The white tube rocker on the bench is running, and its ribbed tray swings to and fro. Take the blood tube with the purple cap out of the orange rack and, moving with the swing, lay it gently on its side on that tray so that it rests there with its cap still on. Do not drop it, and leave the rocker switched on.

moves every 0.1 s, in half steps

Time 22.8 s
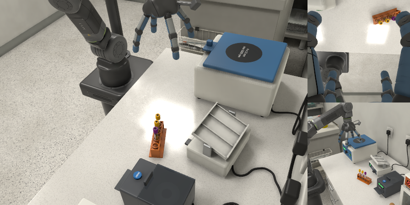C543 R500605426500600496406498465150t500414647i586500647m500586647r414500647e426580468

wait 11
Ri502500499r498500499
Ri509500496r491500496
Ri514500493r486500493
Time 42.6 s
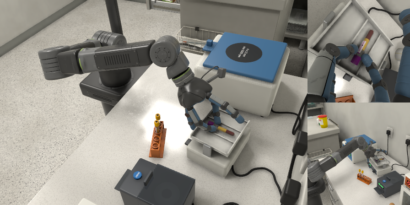C543 R532650385550578462440500420015t500486646i591500645m501517646r409500645e414621433

R496448505i514500492m499506501r486500492
R491434508499500497500t500498500i513500491m499500500r487500491
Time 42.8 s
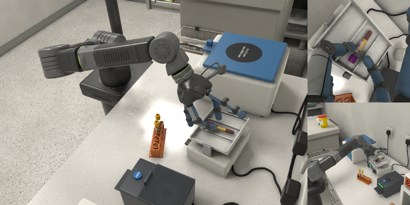C543 R532648385550578462440500420025t500480646i598500641m501521646r402500641e414619433

R483422513497500497500i511500492m500498500r489500492
R475418519496500494500i509500494m500498500r491500494
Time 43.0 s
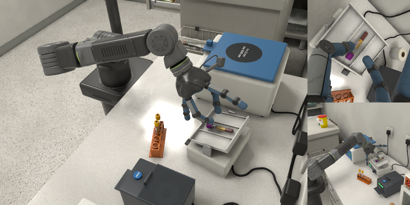C543 R531641386551577462440500420026t500479646i607500634m500521646r392500634e414617434

R469420523494500494500
R466428525494500492500i504500497r496500497e468490521
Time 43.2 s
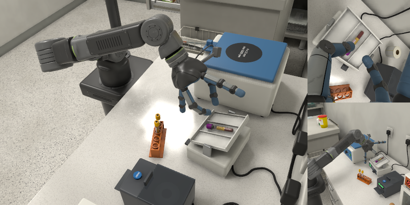C543 R528634388553575460440500420025t500479646i613500631m500520646r387500631e412615436

R471446522494500492500e469496517
R477462518496500494500e475502511
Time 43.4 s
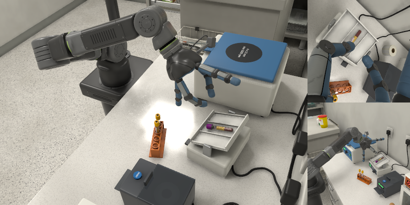C543 R526629389554574459440500420025t500479646i614500630m500520646r386500630e409615438

R486480510497500497500
hold
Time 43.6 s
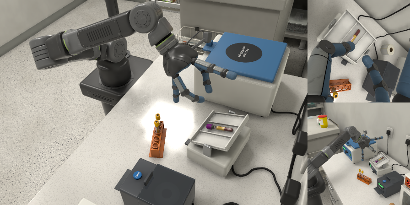C543 R524626391555572458440500420025t500479646i615500629m500520646r385500629e407615439

hold
hold
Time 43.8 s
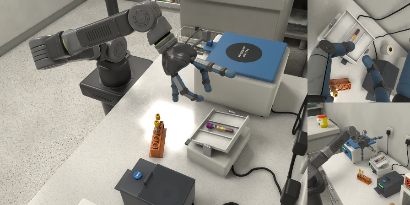C543 R524626391555572458440500420025t500479646i615500629m500520646r385500629e407615439

hold
hold
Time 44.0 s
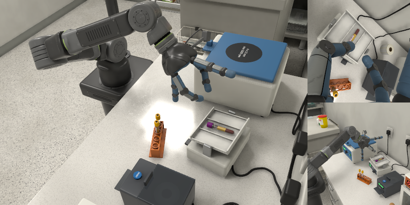C543 R524626391555572458440500420025t500479646i615500629m500520646r385500629e407615439

hold
hold
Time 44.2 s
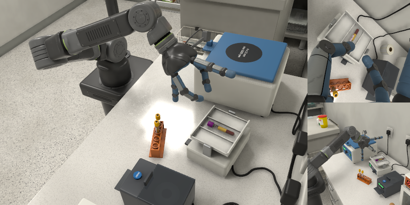C543 R524626391555572458440500420025t500479646i615500629m500520646r385500629e407615439

hold
hold
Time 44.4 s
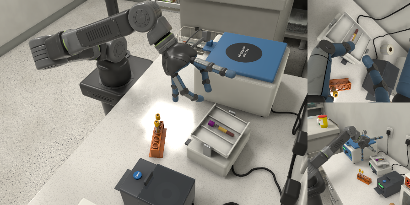C543 R524626391555572458440500420025t500479646i615500629m500520646r385500629e407615439

hold
hold
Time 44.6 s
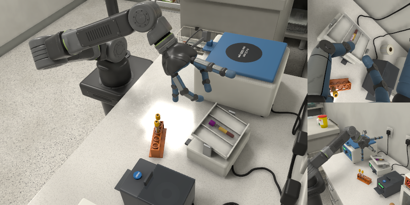C543 R524626391555572458440500420025t500479646i615500629m500520646r385500629e407615439

hold
hold
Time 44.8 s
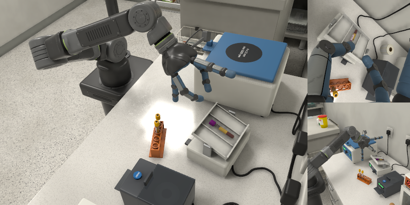C543 R524626391555572458440500420025t500479646i615500629m500520646r385500629e407615439

hold
hold
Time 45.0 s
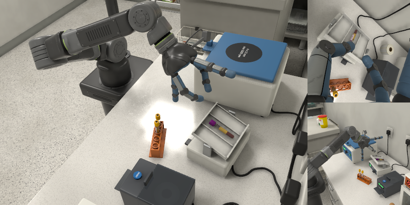C543 R524626391555572458440500420025t500479646i615500629m500520646r385500629e407615439

hold
hold
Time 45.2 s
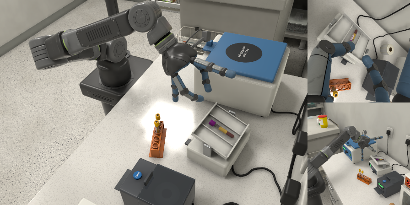C543 R524626391555572458440500420025t500479646i615500629m500520646r385500629e407615439

hold
hold
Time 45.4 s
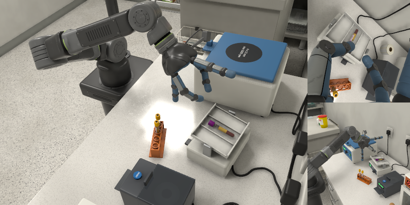C543 R524626391555572458440500420025t500479646i615500629m500520646r385500629e407615439

hold
hold
